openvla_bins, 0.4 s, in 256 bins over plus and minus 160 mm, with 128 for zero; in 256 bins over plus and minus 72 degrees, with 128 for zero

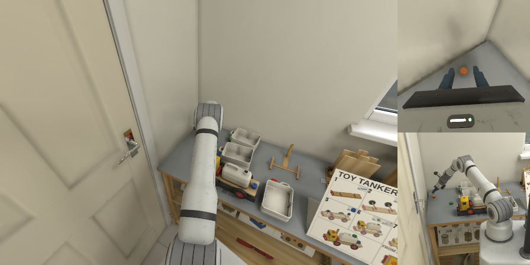R -3 -38 1160, -34 25 91, 85 -33 41, 45. Base. Head -51 39. Camera 1534, 0 -78 -63

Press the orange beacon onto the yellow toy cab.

126 133 133 128 129 129 95 128 128 128 128 128
